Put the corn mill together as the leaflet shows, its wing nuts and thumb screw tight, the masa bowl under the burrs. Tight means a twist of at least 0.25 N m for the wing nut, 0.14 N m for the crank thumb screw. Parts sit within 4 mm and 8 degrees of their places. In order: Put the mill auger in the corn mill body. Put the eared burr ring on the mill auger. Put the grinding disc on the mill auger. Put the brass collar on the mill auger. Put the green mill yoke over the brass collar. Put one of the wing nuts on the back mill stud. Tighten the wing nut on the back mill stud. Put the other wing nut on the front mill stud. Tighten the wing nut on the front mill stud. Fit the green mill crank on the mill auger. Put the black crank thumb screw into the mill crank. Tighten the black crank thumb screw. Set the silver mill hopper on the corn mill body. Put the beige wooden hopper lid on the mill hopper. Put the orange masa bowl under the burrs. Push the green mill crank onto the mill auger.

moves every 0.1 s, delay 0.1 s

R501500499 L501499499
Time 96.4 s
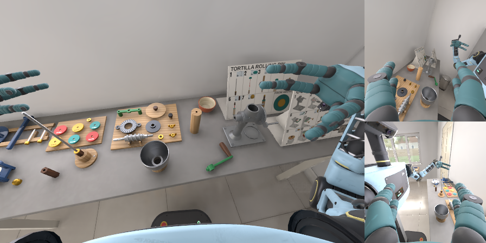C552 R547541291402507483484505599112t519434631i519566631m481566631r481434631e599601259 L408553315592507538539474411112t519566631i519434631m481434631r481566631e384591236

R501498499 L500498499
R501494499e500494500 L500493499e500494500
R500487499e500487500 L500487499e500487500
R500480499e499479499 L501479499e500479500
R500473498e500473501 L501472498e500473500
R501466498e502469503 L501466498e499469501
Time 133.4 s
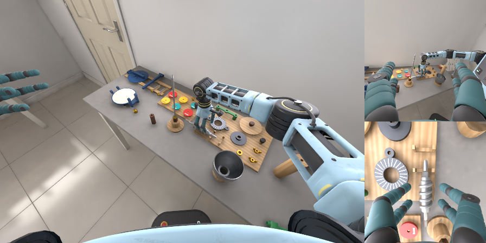C552 R531645352514598489438500421053t519465631i519535631m481535631r481465631e570571301 L408553315592507538539474411112t519566631i519434631m481434631r481566631e384591236

R505531495
R505525496
R503517497
hold
hold
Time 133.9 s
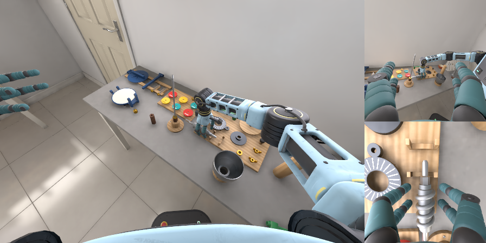C552 R533656351514598488438500421053t519465631i519535631m481535631r481465631e568576299 L408553315592507538539474411112t519566631i519434631m481434631r481566631e384591236

hold
hold
Rt500505500i500495500m500495500r500505500
hold
Rt500505500i500495500m500495500
Rt500506500i500495500m500495500r500505500
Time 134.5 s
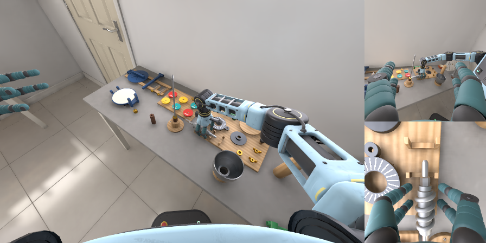C552 R533657351514598489438500421047t519469631i519532631m481532631r481468631e568576299 L408553315592507538539474411112t519566631i519434631m481434631r481566631e384591236

Rt500506500i500495500m500495500r500505500
Rt500506500i500495500m500495500
Rt500506500i500495500m500494500r500505500
Rt500506500i500495500m500494500r500504500
Rt500506500i500495500m500499500r500499500
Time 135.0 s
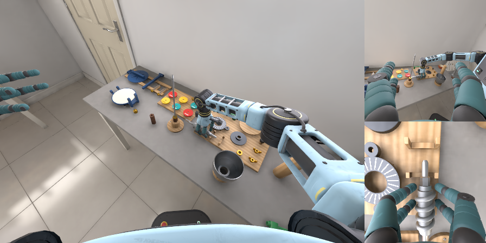C552 R533657351514598489438500421032t519477631i519525631m481526631r481473631e568576299 L408553315592507538539474411112t519566631i519434631m481434631r481566631e384591236

Rt500506499i500495500r500499500
Rt500501499i500495500m500500499
Ri500495500
Rt500505498i500494498m500492498r500506499
R501499499t500516495i500481492m500477493r500521494
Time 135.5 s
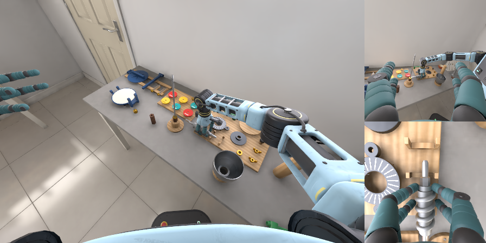C552 R533657351514598489438500421022t519481631i519519631m481526631r481473631e568576299 L408552315592507538539474411112t519566631i519434631m481434631r481566631e384591236

Rt500524489i500469483m500465484r500534485
Rt500525487i500465479m500462480r500536482
R501496499t500522489i500469482m500465483r500532485
R501486499t500516493i500475488m500472489r500524491
R501474499
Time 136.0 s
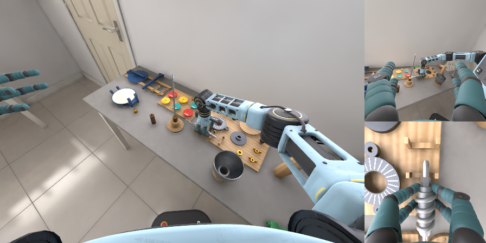C552 R533657351514598489438500421016t519485630i519517630m481524631r481477630e568576299 L408552315592507538539474411112t519566631i519434631m481434631r481566631e384591235

R501463499t499517493i500474487m500470487r500526489
R501454498500499501500t499520491i500470484m500467484r500530486
R506445497500497501500t500522490i500467482m500464482r500534484
R510436495500495501500t500523489i500466480m500462480r500535482
R515427493500493501500
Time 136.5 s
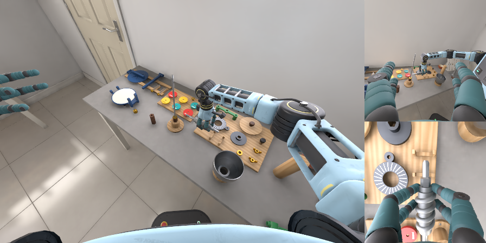C552 R534642350515598489440500420016t519485630i519517630m481524631r481477631e574570300 L408552315592507538539474411112t519566631i519434631m481434631r481566631e384591235

R518420491500491501500
R519418491500490501500
R518420491500490501500
R516430492500492501500
R513443493500494501500
